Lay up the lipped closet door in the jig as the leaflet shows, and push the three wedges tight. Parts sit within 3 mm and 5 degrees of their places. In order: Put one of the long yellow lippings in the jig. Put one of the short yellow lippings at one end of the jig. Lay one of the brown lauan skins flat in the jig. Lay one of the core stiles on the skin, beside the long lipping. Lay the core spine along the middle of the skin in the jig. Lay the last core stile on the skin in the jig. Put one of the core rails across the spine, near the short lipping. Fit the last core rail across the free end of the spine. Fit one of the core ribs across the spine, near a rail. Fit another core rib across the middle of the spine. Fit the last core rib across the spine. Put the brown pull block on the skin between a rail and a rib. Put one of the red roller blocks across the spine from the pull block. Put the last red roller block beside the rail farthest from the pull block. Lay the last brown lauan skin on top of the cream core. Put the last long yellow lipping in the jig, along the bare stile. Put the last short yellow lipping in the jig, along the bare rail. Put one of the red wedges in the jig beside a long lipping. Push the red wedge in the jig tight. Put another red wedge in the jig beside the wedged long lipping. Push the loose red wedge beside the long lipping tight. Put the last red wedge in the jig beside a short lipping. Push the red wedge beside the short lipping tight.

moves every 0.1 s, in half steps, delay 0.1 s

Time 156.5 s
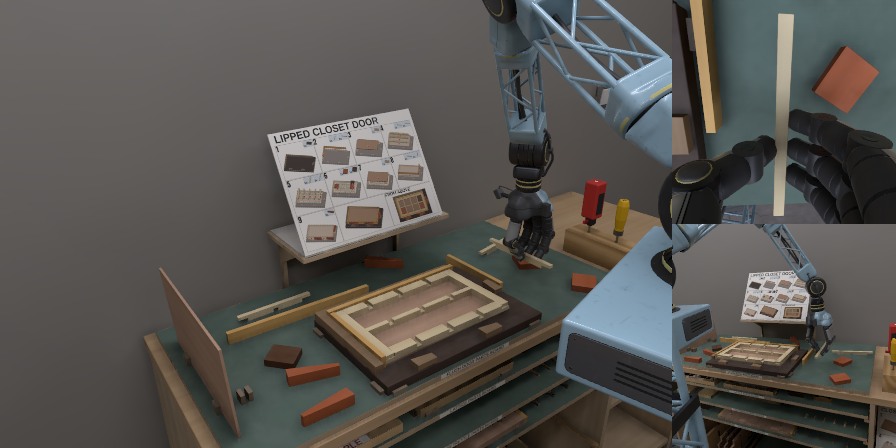C524 R615661571508600504585492552007t500481676i530511679m500511678r470512678e577498509

R429492447e456480460
R435492454497500501500e462482462
R433492448e461482460
R426490444e457480452
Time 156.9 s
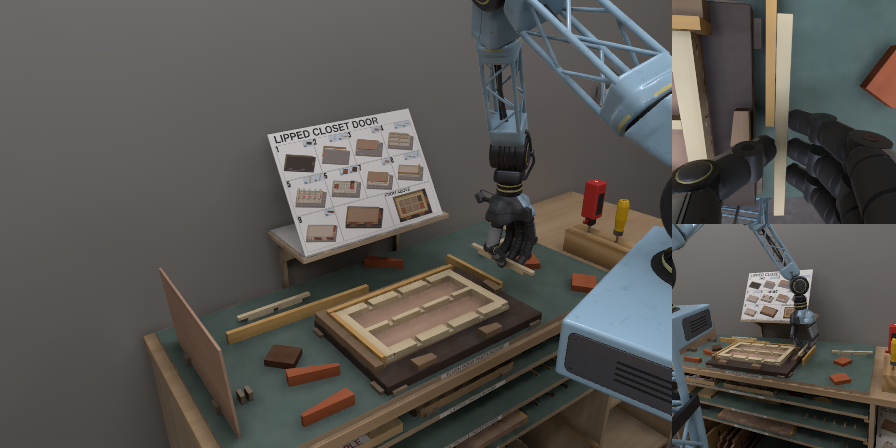C524 R602659561508600503585492552007t500481676i530511678m500511678r470512678e568493500

R427492447e458482455
R434498451e461490460
R430502450e461492458
R423508445e457496457
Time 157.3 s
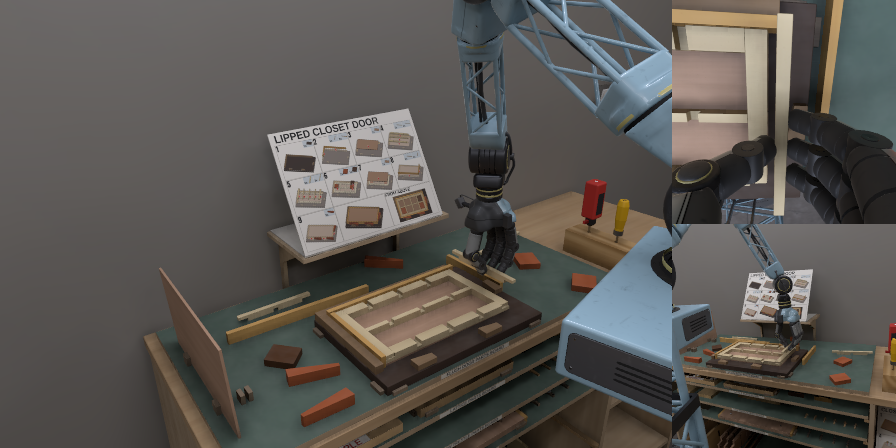C524 R585657548507600503585492552007t500481676i530511678m500511678r470512678e560489491

R425512446499500502500e457502463
R437518456
R452528467
R464534474
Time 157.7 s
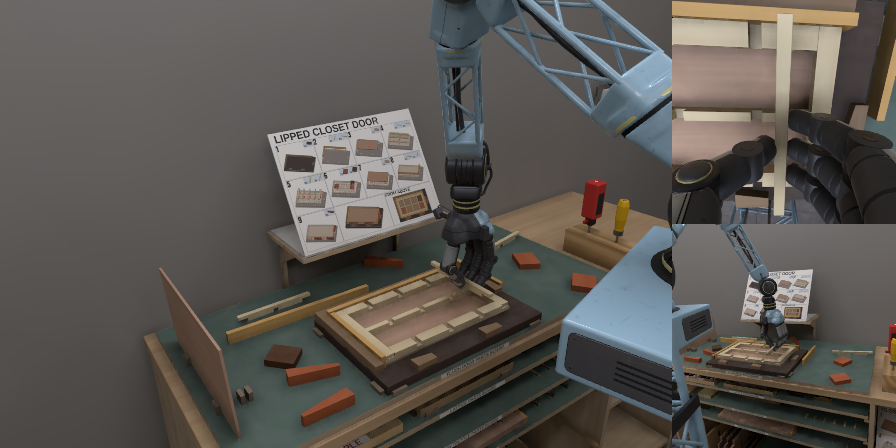C524 R571659538506600503585493552007t500481676i530511678m500511678r470512678e551489483

R480522485
hold
R500500500
hold
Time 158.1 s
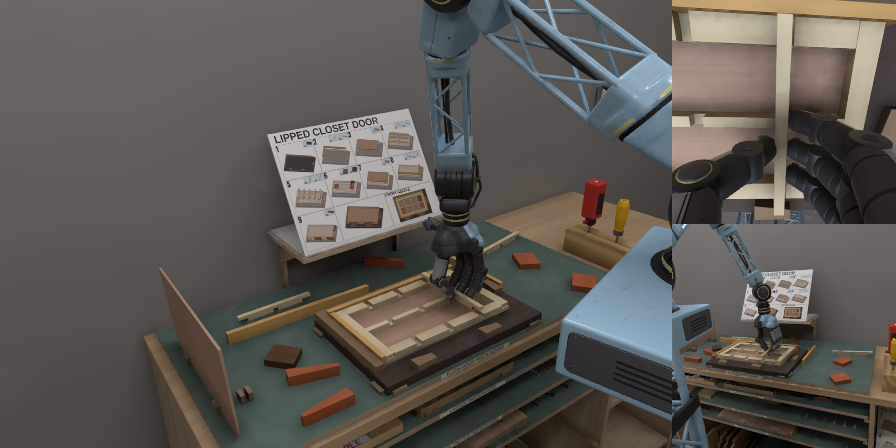C524 R565665534506600503585493552007t500481676i530511678m500511678r470512678e548492482

hold
hold
R503502505497500501500
R501506509
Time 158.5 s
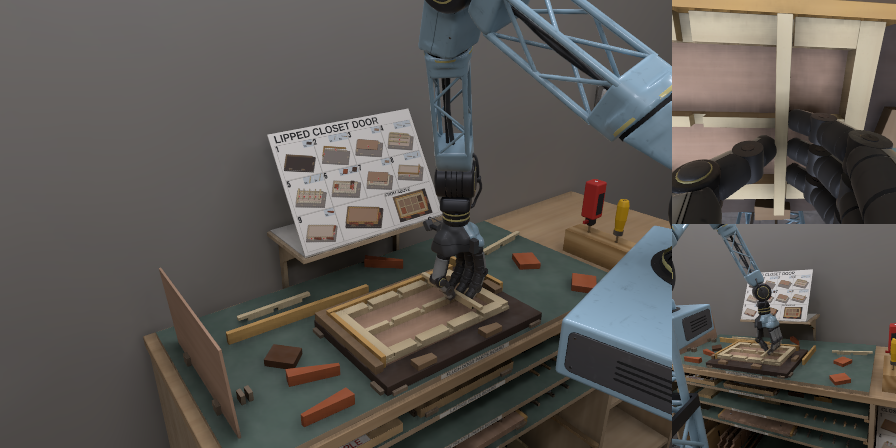C524 R565665534506600503585493552007t500481676i530511678m500511678r470512678e548492483

R499510508
R498508506
R499504502
hold
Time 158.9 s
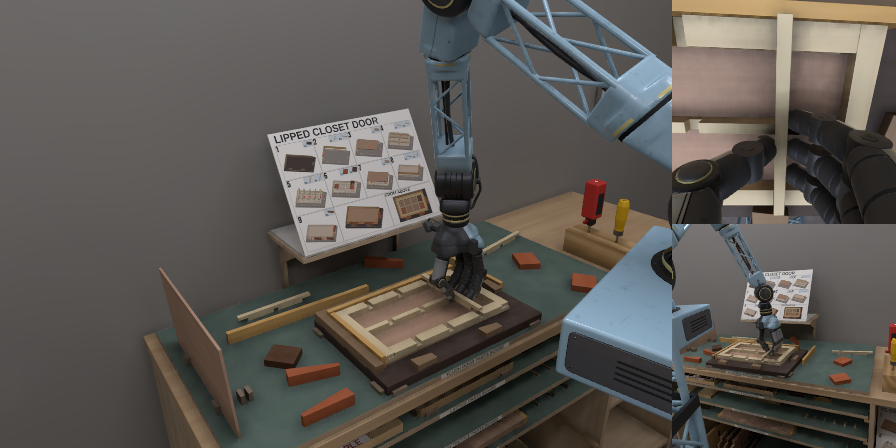C524 R565666536506600501585494552007t500481676i530511678m500511678r470512678e548494485

hold
R500500500500502500500
hold
R502500501500502500500
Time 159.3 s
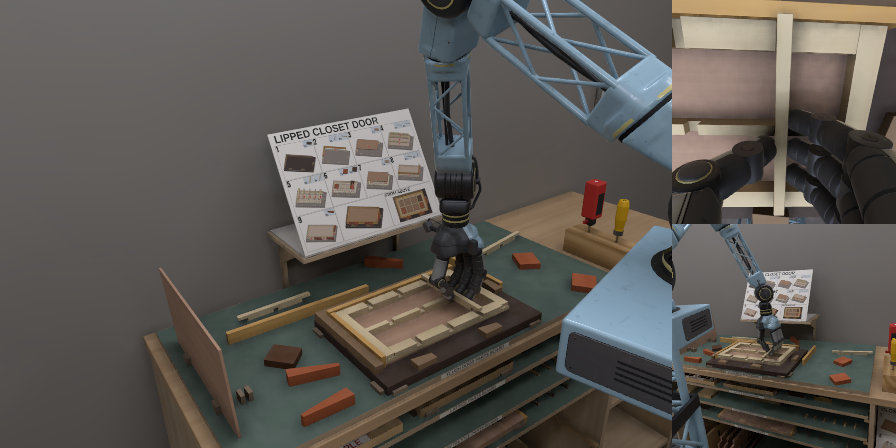C524 R565666536506600501586494551007t500481676i530511678m500511678r470512678e548494485

hold
hold
Rr500491496
hold
R500500500
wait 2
R498500499
hold
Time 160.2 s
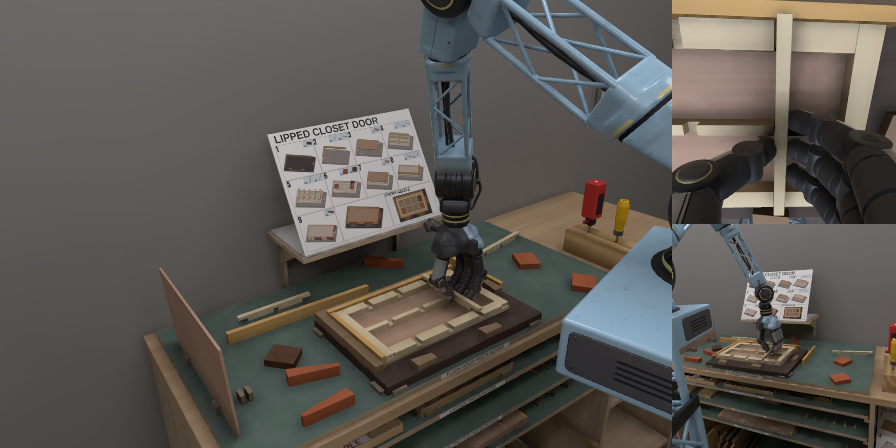C524 R565667536506600501586494551007t500481676i530511678m500511678r470512678e548494485

hold
hold
Rt500507498i500496498m500496498r500496498
Rt500501500i500499500m500499500r500499500
Rt500499500i500501500m500501500r500501500
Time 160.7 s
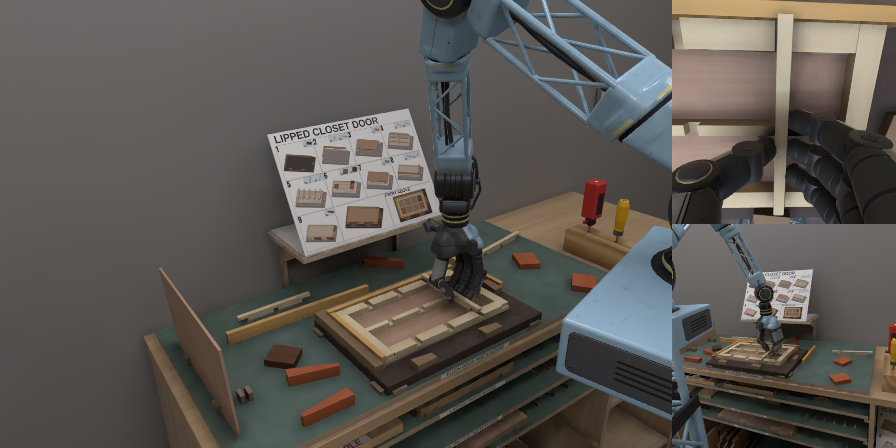C524 R565667536506600501586494551007t500481676i530511678m500511678r470512678e548494485

hold
Rt500499500i500501500m500501500r500501500
Ri500501500m500501500r500501500
Rt500496500i500504500m500504500r500504500
Rt500495499
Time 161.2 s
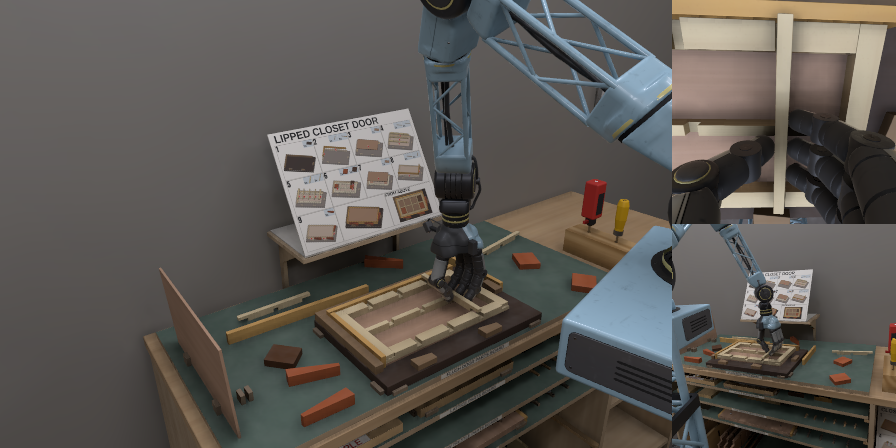C524 R565667536506600501586494551011t500479676i530513679m500513679r470514678e548494485

Rt500496499
Rt500499500i500503500m500503500r500503500
hold
hold
Rt500501500
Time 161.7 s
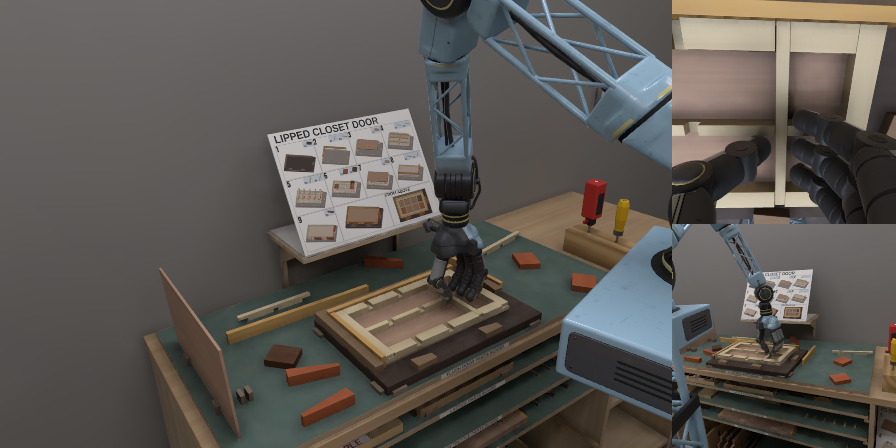C524 R565667536506600501586494551019t500475676i530517679m500518678r470518678e548494485

hold
Ri500502500m500501500r500501500
Rt500502500
hold
R504490508500504500500t500499500i500504500m500504500r500503500
R512474521500510500500
R521466538500518500500
R527468551500524500500
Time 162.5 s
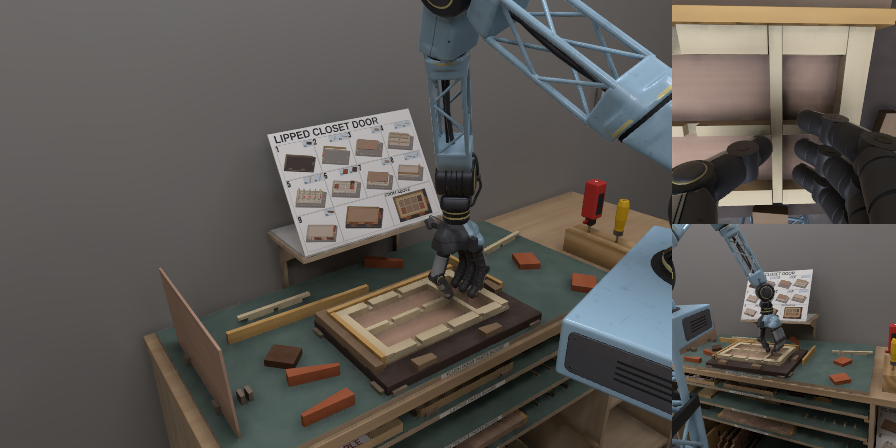C524 R565665537506600501587494549021t500476676i530521679m500520678r470520678e548493484

R534478564500530500500
R543484575501534498500
R546492578501536498500
R541498573502534501500
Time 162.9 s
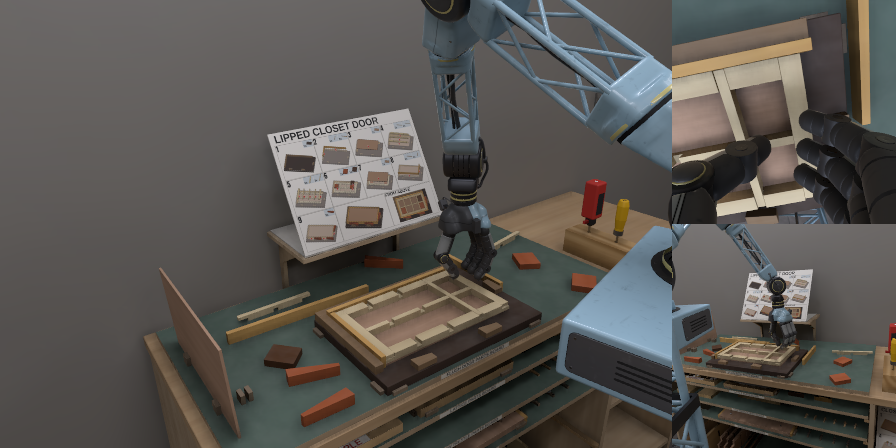C524 R573659551506600500596494528024t500475676i530523679m500523679r470522678e548496486

R543504569502532501500e503542537
R544508571501532498500e502548539
R543512575501532498500e507552544
R544512578502532501500e512552546
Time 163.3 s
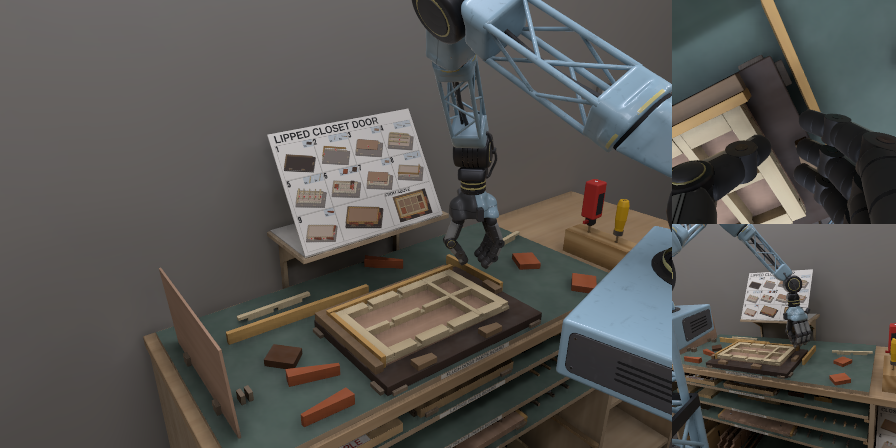C524 R581659564507600499600494506024t500475676i530523679m500523679r470522678e549505495

R545510574502532501500e515550545
R541510568501532498500
R540512572503532499500
R541514579502534501500
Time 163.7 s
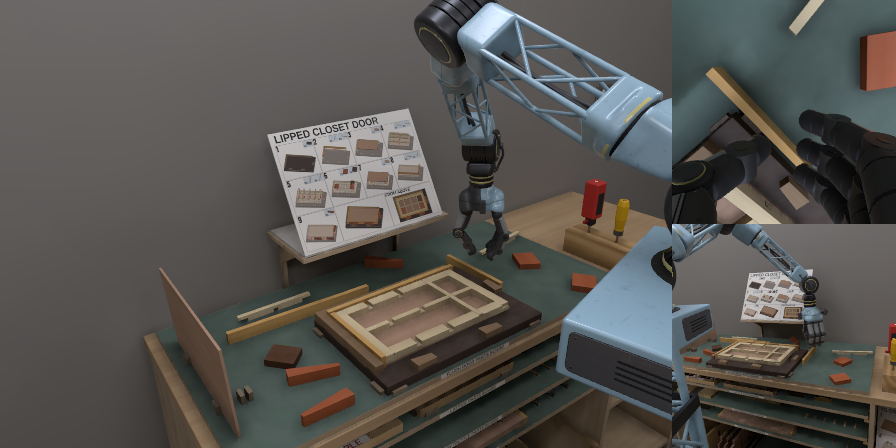C524 R592662582507600497597492479024t500475676i530523679m500523679r470522678e551516504

R545512580502536501500
R540510572500532500500
R536508571500530500500
R539508580502534501500e540564545
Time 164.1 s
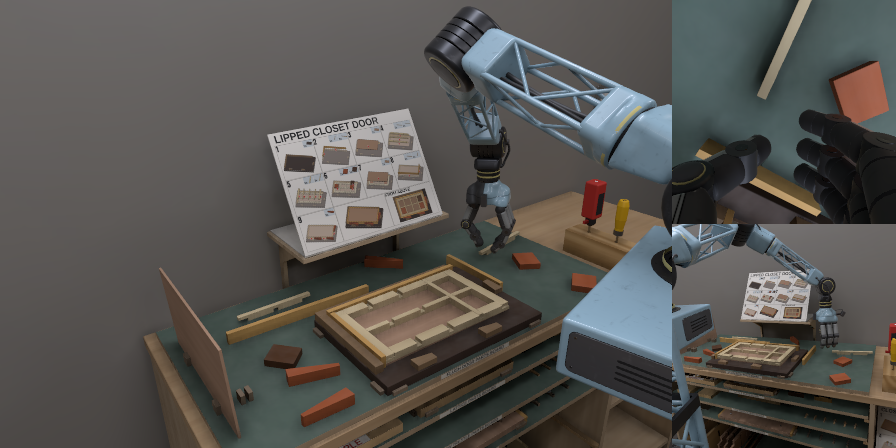C524 R600664597507600496590492457024t500475676i530523679m500523679r470522678e558528515

R545510582503536499500
R541510574503532499500
R533510561502528501500
R526514549502522501500
